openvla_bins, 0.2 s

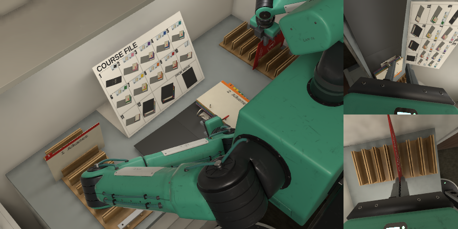R 370 -290 1602, 18 44 88, 70 57 -43, 2. L 113 44 1322, -27 -20 94, -34 -90 -28, 28. Base. Camera 2086, 0 -61 -79

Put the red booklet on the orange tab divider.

128 128 128 128 128 128 0 128 128 128 128 128 128 65 128 128 128
